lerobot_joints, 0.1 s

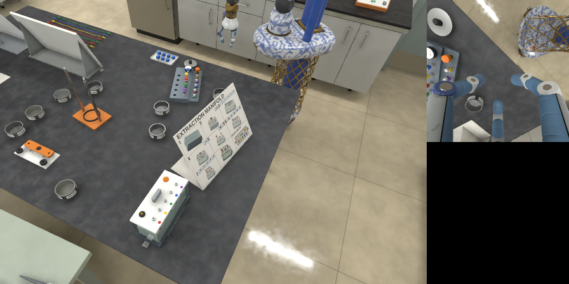R joints -26 17 -9 114 3 49 -137, 445 121 1012, 1 0 -100, -88 48 -1, 50, tips 0 -33 146, 29 16 147, -29 17 146. Torso joints 575. Base. Camera 996 1503 1924, -21 -59 -78, -96 29 4
{"j1.pos": -25.6, "j2.pos": 17.1, "j3.pos": -9.4, "j4.pos": 113.8, "j5.pos": 3.4, "j6.pos": 49.0, "j7.pos": -137.1, "grip.pos": 35, "thumb_x.pos": 0.0, "thumb_y.pos": -32.8, "thumb_z.pos": 146.4, "index_x.pos": 28.6, "index_y.pos": 16.3, "index_z.pos": 146.6, "middle_x.pos": -28.8, "middle_y.pos": 16.8, "middle_z.pos": 146.2, "t1.pos": 575.1, "forward.pos": 0.0, "left.pos": 0.0, "turn_left.pos": 0.0}

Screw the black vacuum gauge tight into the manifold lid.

{"j1.pos": -25.6, "j2.pos": 17.9, "j3.pos": -9.7, "j4.pos": 113.0, "j5.pos": 3.6, "j6.pos": 49.0, "j7.pos": -135.7, "grip.pos": 35, "thumb_x.pos": 0.0, "thumb_y.pos": -32.7, "thumb_z.pos": 146.3, "index_x.pos": 28.3, "index_y.pos": 16.5, "index_z.pos": 146.0, "middle_x.pos": -29.0, "middle_y.pos": 16.8, "middle_z.pos": 146.2, "t1.pos": 575.0, "forward.pos": 0.2, "left.pos": -0.1, "turn_left.pos": 0.0}
